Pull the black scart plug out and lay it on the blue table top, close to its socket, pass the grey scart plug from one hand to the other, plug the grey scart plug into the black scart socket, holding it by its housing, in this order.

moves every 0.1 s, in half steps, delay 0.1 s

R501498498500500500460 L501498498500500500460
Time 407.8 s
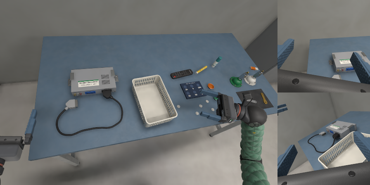C558 R587627321404507526526513596110e712721274 L427607291488512599597524509110e399705178

R500494497501498496500 L505502506498500503500
R497490498501498488500 L515510519492500507500
R492484497502496481500 L528520536487498510500
R492482497504494475500 L538526549486496515500
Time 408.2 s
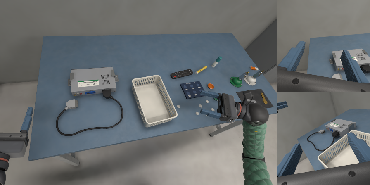C558 R586626321404514524526510596070e716713279 L430609295486516598596528509070e398703181

R490478497503492470500 L546534558488494516500
R490476497503492467500 L551542562490490513500
R490476497504492468500 L549540558493488510500
R491478496505492471500e524386541 L543536548498488506500
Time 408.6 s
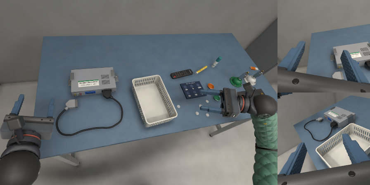C558 R584622321408535519522502598070e723688290 L440618309478522595592538512070e400701194

R491480496502492474500e510408540 L538534542499488504500
R492482497503494477500e474448551 L538534539499488502500
R491482496504494475500e451472563 L538536542498488499500
R488482499502492474500 L537540541500488497500
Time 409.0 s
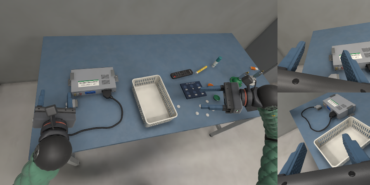C558 R582619321416551516517496599070e721674300 L448626318469523592590540520070e407705206

R488482496502492474500 L535540537501490496500e517506531
R488484496503492477500 L536536532500492493500e469444501
R489484494503494480500 L534532528500492493500e431382485
R488484496504494478500 L534536528497492490500e432368490
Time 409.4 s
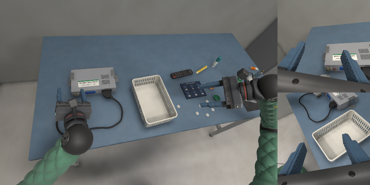C558 R580616321425565513510493599070e712666310 L456634326463524590589536527070e402695208

R486484499503492472500 L542552537494492485500e464402518
R482482501503488467500 L550564546490492480500e502452550
R478482503502488464500 L558574549485494476500e532500567
R473484502504486462500e417446560 L560574546481496473500e546532571
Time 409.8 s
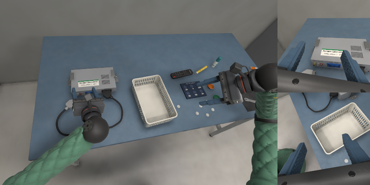C558 R577613322440580509501489599070e698657323 L466647336461534586591526531070e400682216

R469486501505486464500e438428545 L556570538479500471500e551540562
R463490502504486465500e452418533 L552562530479502471500
R454498505503484467500e450416529 L549556525476504472500
R439514511500482470500e448424525 L546554522475504473500e525520527
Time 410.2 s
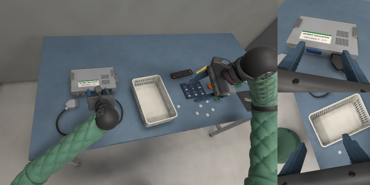C558 R569612323462592506487489598070e686640331 L477662344471554579596512527070e410690227

R423534519495484484500e461442518 L537546521477506477500e534524531
R414552520493486500500e466486514 L531536516479506481500
R417564520489490517500e473538512 L526526509484504485500
R422564516487496527500e484570508 L514512505490502490500
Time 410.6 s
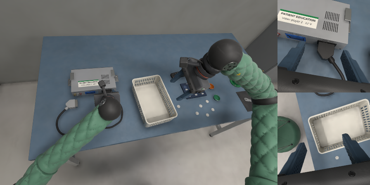C558 R552622327465594497476494597070e679634334 L484670348482569571597502523070e415694233

R431566515486500535500e500584500 L510506500
R441556511486500537500 L502500497
R451550508488502536500
R461538505490502530500
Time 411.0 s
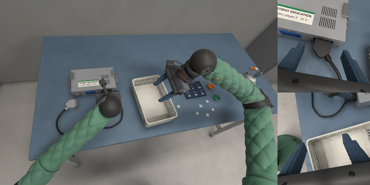C558 R539635331444582488477498597070e680649333 L485672348484570569598500522070e416694233

R472526504493502522500
R480518503495502516500
R490506500
hold
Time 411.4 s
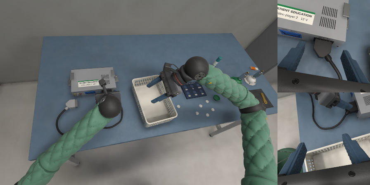C558 R535640332435575486478500598070e681656332 L485672348484570569598500522070e416694233

R498496496499500502500
hold
hold
hold
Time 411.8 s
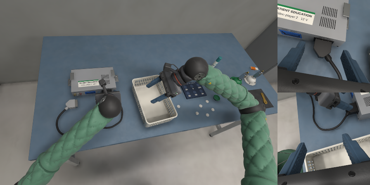C558 R535640332435574485478500598070e682657331 L485672348484570569598500522070e416694233

hold
R498496496 L498496496
R496494495 L496494495
hold
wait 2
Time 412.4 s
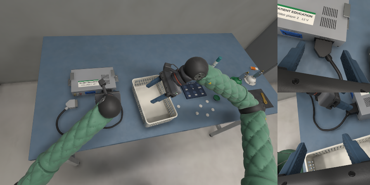C558 R535639331435574485478500598070e681657331 L485671348484570569598500522070e416694233

Le494488501
Le480466497
L498496499e471448495
Le469442494
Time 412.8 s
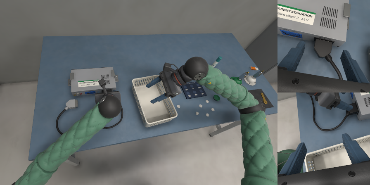C558 R535639331435574485478500598070e681657331 L485671348484570569597500522070e412687232

L500496497e472442494
Le474442495
Le479454494
hold
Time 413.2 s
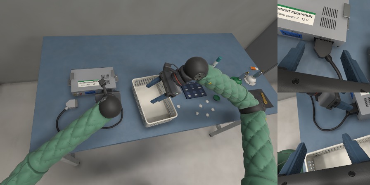C558 R535639331435574485478500598070e681657331 L485671348484570569597500522070e406675231

hold
hold
hold
L498512506
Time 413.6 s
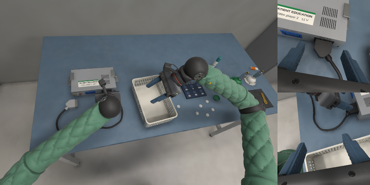C558 R535639331435574485478500598070e681657331 L485671348484570569598500522070e406675231

L497530513
L497548520498500499500
L495556524
L495554524
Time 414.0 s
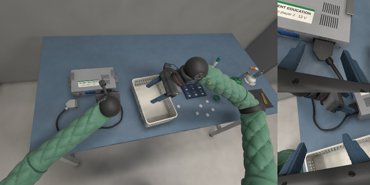C558 R535639331435574485478500598070e681657331 L485679352485571569597500522070e407678231

L495546519
L497532513
L498520509
hold
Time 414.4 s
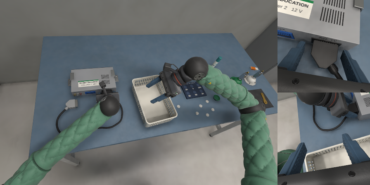C558 R535639331435574485478500598070e681657331 L484689356484571569597500522070e409683230

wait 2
L500498497
L500498497500500500460
L500498497500500500460
L500496497500500500460
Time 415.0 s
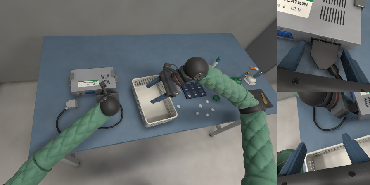C558 R535639331435574485478500598070e681657331 L484689356484571569597500522060e409683230

L500496497500500500460
L498496499500500500490
L498496499500500500490
L498496499500500500490
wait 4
L499496494
L500496493e499496502
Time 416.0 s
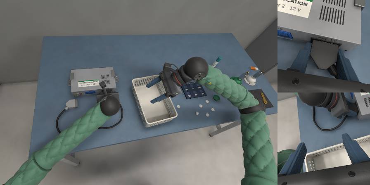C558 R535639331435574485478500598070e681657331 L484689356485571568598500522046e409683231

L503496487
R499496494 L502496481
L505496474
L506496466
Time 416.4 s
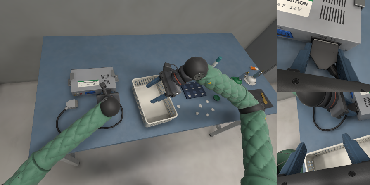C558 R535640331435574485478500598070e681657331 L484689355484571569598500522046e408682230

L507496465
L505496474
L503500487
hold
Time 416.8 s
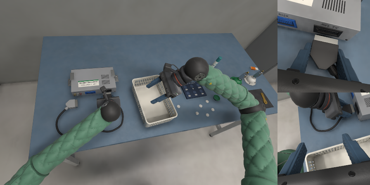C558 R535639331435574485478500598070e681657331 L485689349484571569597500522046e407683228

L500498497
hold
hold
hold
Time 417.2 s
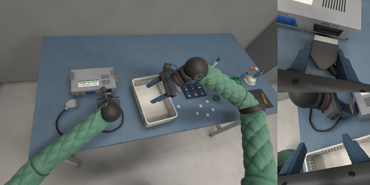C558 R535639331435574485478500598070e681657331 L485689349484571568597500522046e407683228

L482498494
L463498489
L442498483
L427498480
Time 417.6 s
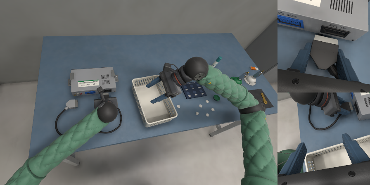C558 R535639331435574485478500598070e681657331 L479689348484571568597500522046e403682222

L420498479
L419500481
L434508485e477494452
L451516488e482498461
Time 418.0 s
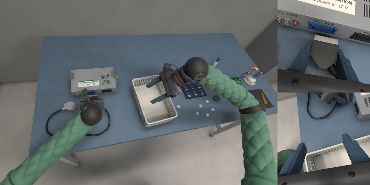C558 R535639331435574485478500598070e682657331 L463690344485571568598500522046e397681210

L476518492
L492514497
L500506497
hold
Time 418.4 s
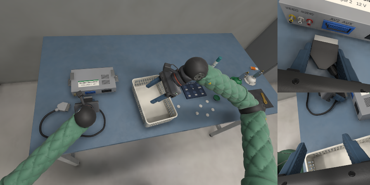C558 R535639331435574485478500598070e681657331 L460693344484571569598500522046e396681207

hold
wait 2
Re506482499
Re514462498
Re521452496
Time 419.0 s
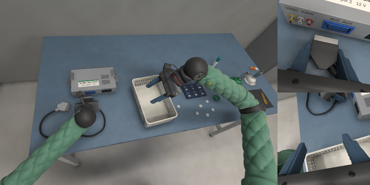C558 R535639331435574485478500598070e684652331 L460693344484571569598500522046e396681206

Re515458497
Re515454497
Re512458497 Le504506505
Re511458496 L500502497
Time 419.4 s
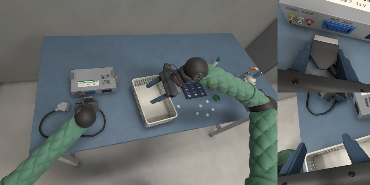C558 R535640331435574485478500598070e688642329 L460693344484571569598500522046e396682207

Re508456496 Le503500502
Re506458495
hold
hold
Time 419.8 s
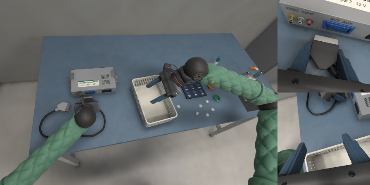C558 R535639331435574485478500598070e691635328 L460693344484571569598500522046e396681206

hold
L500498497500500500500
hold
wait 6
R490500500 L500496497500500500524
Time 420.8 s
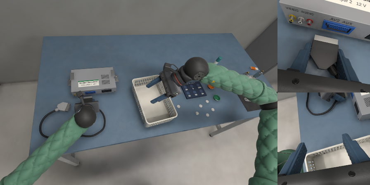C558 R535639331435574485478500598070e691634328 L460693344484571569598500522046e396681207

R480504500501502498500
R466506499501504498500
R456506499500506500500 L500496497
R441510498500506500500 L499484494
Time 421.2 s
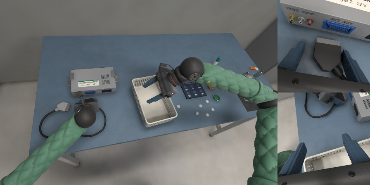C558 R528641332435574487480500598070e685634331 L460693343484571569597500522070e396681206

R431512498502506501500 L499470489500502500500
R425510496502506501500 L498450483500504500500
R424512497500508500500e425498528 L496434479500506500500
R426512498500508500500e425496526 L485426473500516500500
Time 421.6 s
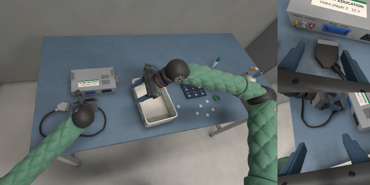C558 R513644332434575490485500599070e671633336 L459684341486571569598500520070e394677205

R427510497502508501500e425500523 L472428471500526500500
R427512497502508501500e421502520 L460448470500534500500
R426514498500508500500e420502519 L455466473501538498500
R424512500500508500500e421500518 L453478476501538498500
